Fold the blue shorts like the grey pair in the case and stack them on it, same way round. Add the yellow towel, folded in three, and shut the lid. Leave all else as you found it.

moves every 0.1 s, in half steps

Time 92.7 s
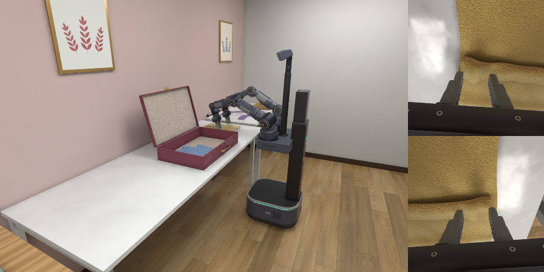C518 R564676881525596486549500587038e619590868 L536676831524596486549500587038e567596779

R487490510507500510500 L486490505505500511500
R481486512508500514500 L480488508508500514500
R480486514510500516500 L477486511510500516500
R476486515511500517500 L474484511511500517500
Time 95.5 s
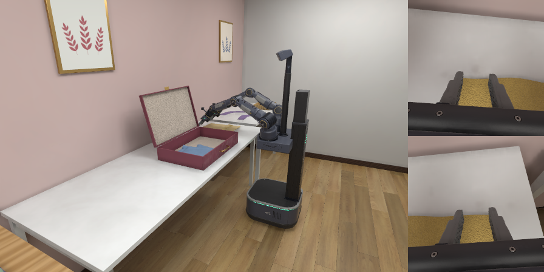C518 R515671908443575532549500587039e616593865 L487671858442575532549500587038e571598785

R543482467492500486500 L550484477490500484500
R560476453488500479500 L571478470488500479500
R570478446486500474500e534458500 L582476467486500474500
R577478442483500471500e535458499 L588476464485500473500
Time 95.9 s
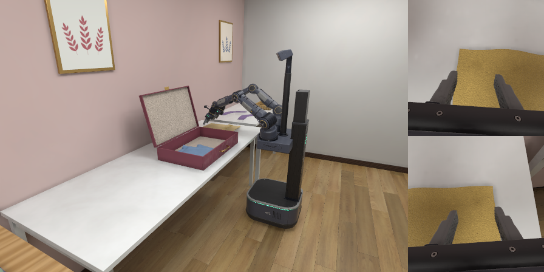C518 R529667899455586525549500587056e622583864 L502666852455586525548500588056e574588781

R577478445483500471500e533462496 L587478460483500471500
R574482447485498473500 L584484463485500473500
R571488450486500474500 L577488461486500474500
R566496459488500476500 L568496464486500477500
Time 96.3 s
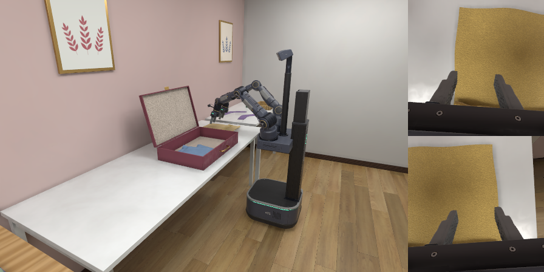C518 R543664889471594516549500587056e629575863 L518664845470594516549500587056e577579775

R560504464488500479500 L561502466488500479500
R560510467488500479500 L560510467488500479500
R558514465488500479500 L558514465489500480500
R557518467489500480500 L556518465490500481500
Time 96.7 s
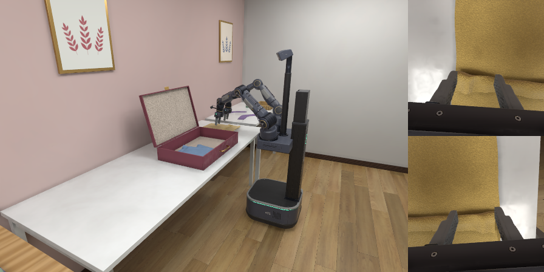C518 R555665882486599508549500587056e632572863 L531665838485599508549500587056e578576772

R554520470490500481500 L553520468490500481500
R548522472490500484500 L547522474490500484500
R539522477493500487500 L539522477492500486500
R530522482494500491500 L530524482493500490500
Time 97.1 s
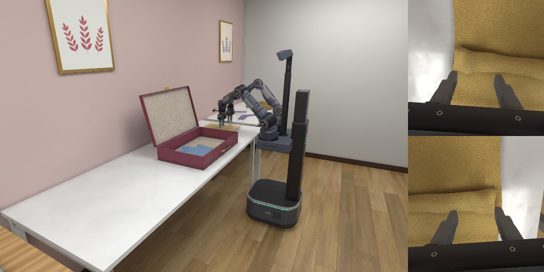C518 R566671876498600501548500587056e634572863 L541671832498600501549500587056e578575771

R516522487497500494500 L516522487497500494500
R510526493 L510524493e487514501
R503526497 L503526497
R501528499 L501528499
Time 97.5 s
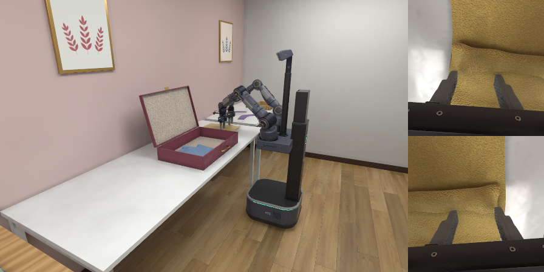C518 R567677875500600500548500587056e632574864 L543677831500600500549500587056e576577772

R500526500 L501528499
R501522499 L501522499
R500514500 L500516500
R494508503 L493508501
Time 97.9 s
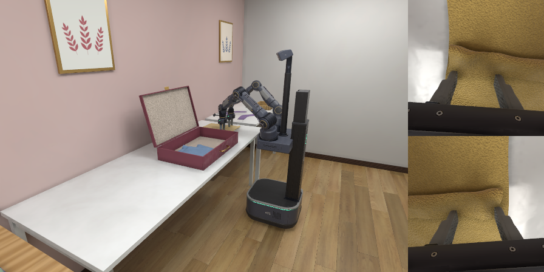C518 R567681875500600500548500587056e630576864 L543681831500600500549500587056e575580773

R486502508 L484502507
R474500514 L473500515
R466500519 L466500519
R462500521 L462500521
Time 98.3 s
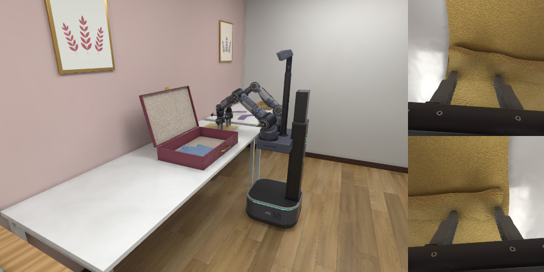C518 R561681879500600500548500587056e627579865 L536681835500600500549500587056e573584775

R462500521 L462500521
R466500519 L466500519
R469498517 L469498517
R470498515500500503500 L471498517500500503500
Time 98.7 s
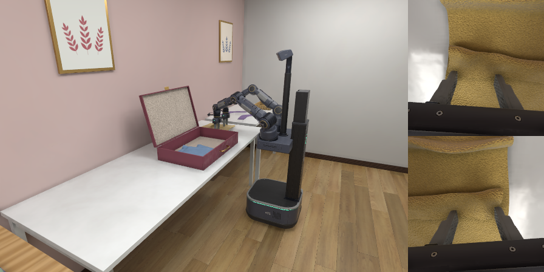C518 R554681883500600500548500587056e622585866 L529681839500600500549500587056e570591779

R470498515501500504500 L471498517501500504500
R471500517503500503500 L470498515501500504500
R470496515504500504500 L470496515503500506500
R469482517507500513500 L470484515508500511500
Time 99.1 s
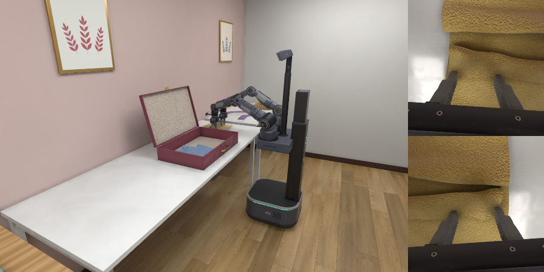C518 R547681887497600502549500587056e618590866 L522681843496600502549501587056e569596782

R467466518510500519500 L467466518511500517500
R471454517511500520500 L471454517511500520500
R476454512511500520500 L477454514511500520500
R487472507507500513500 L489472505507500513500
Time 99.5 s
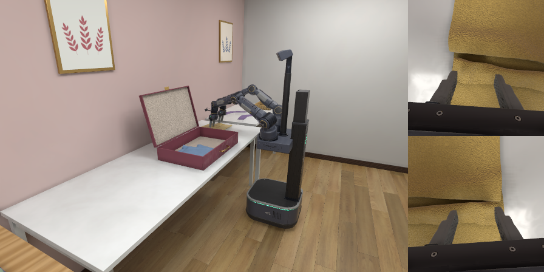C518 R541673890484598508549500587056e621586865 L517673846484598509549500587056e571591781

L496488501
R500498500501500501500 L499498499501500501500
R501498499
hold
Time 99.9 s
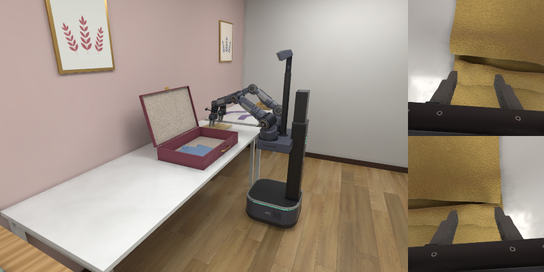C518 R541672890482598510548500587056e621584864 L516672846481598510549500587056e572590780

hold
R507496496499508499474 L506498494497508500474
R513494493497518500500 L511494492497516500500
R517492492496524501500 L514492489496524501500
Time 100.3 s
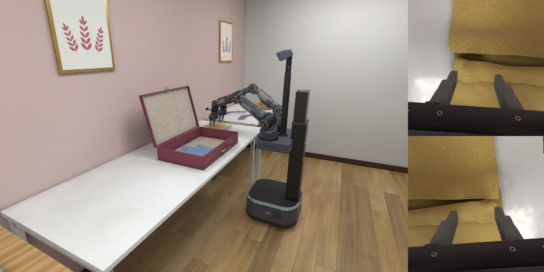C518 R542672890483598510556501583056e622583864 L517671845482598510555502583049e572589779

R519490490493526501500 L516490487494526500500
R521490490493528501500 L517490486494528500500
R521488490494532500500 L517490486493532501500
R524488488493534498500 L519488485493534501500
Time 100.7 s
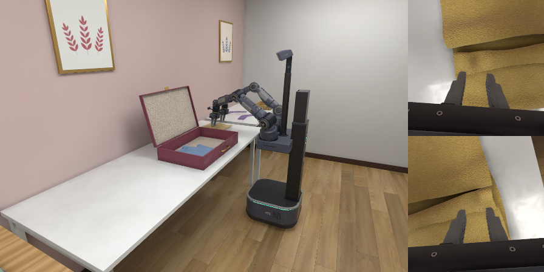C518 R546670888484598509573505568030e624580862 L521670843484598509573506568030e572586776

R524488488492534500500 L520488483492536500500
R526490489493536501500 L520490483493536498500
R526490489494536500500 L520490483494536500500
R523490489494536500500 L520490483493536501500
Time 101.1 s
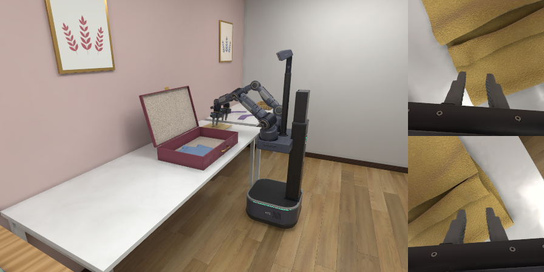C518 R552668886487599508588508546030e627575860 L525668839486599508588509546030e572582772

R523492489494536500500 L519490485493536501500
R521494490494534500500e510490499 L517494486494534500500
R520496492494532500500e508492500 L514496486494532500500
R520498492494532500500 L514498486494532500500
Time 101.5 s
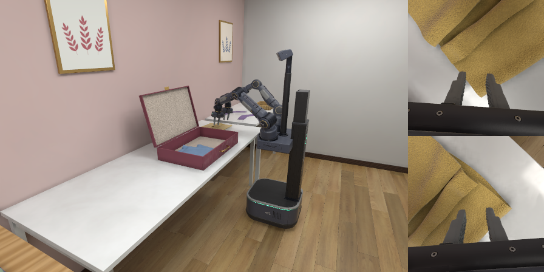C518 R556667884488599507597510522030e629572859 L528667837488599507597511522030e572580769

R517500492496532501500 L514502486494532500500
R517502492496532501500 L513504487496532501500
R518504493496534501500 L513504487496534501500
R518506493496536501500 L513506487496534501500
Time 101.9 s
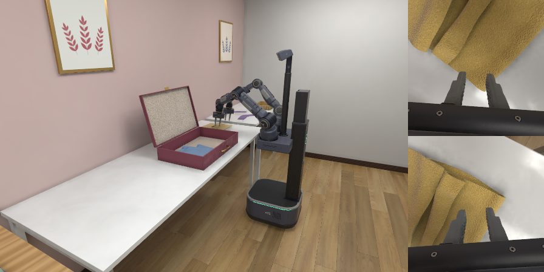C518 R560668883489599506599511496030e630570857 L531668834489599506599512496030e571579767

R517508492496536501500 L514508486496536501500
R516508493494534500500 L513510487497534500500
R517510495494534500500 L513510487497534500500
R516510493496532501500 L510510487494532500500
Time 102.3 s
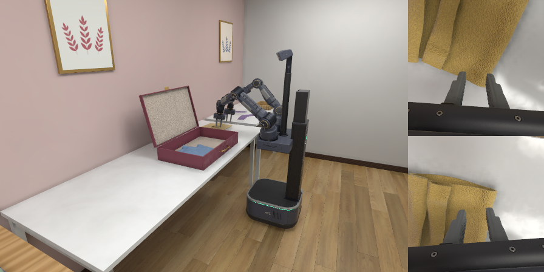C518 R563670882490599505595511470030e630569855 L533670832490599506595511471030e570579764

R513508493499528501500 L510508490496528501500
R513508493497526500500 L510508490497526500500
R511508495497524500500 L510506490497524500500
R510506496497518500500 L507506493499520501500
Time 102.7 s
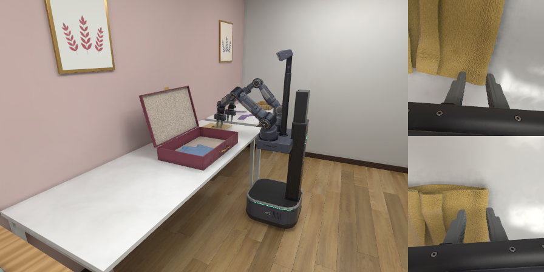C518 R565672881491599505588510453030e630568853 L535672830491599505588511453030e569579762

R509504497499514501500 L506504494499514501500
R504500499500508500500 L503500494500508500500
R501498499 L503498497
R501498499500500500500 L501500499500500500500
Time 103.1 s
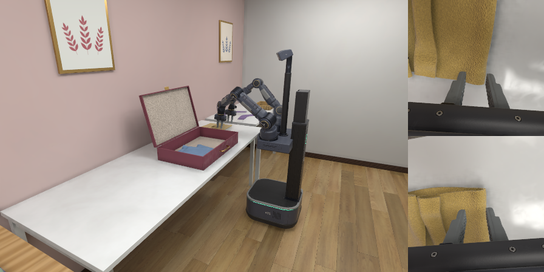C518 R566673880491599505585510449030e630568852 L535673829491599506585511449030e568579761

hold
R501500499
R503510497 L504508499
R507520496 L506518497
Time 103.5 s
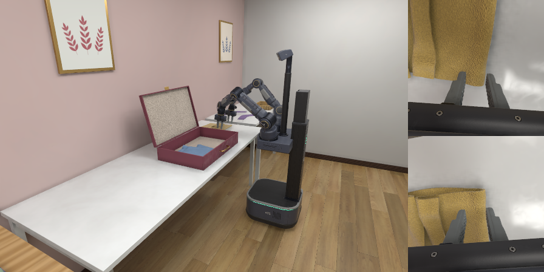C518 R566673880491599505585510449030e630568852 L536673829491599506585511449030e568579762

R507524496 L506526497
R506526497 L506526497
R503522497 L504522499
R503520497 L501520499
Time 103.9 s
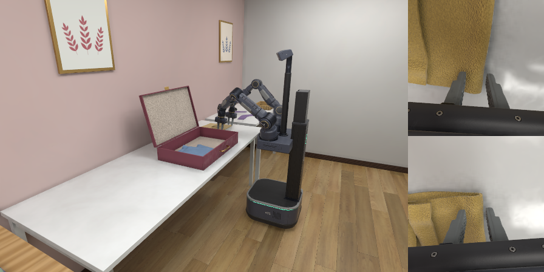C518 R567680880491599505585510449030e628570853 L536680829491599505585511449030e567581763

R501516499 L501518499
R501516499 L501516499
R501512499 L501512499
R501510499 L501508499
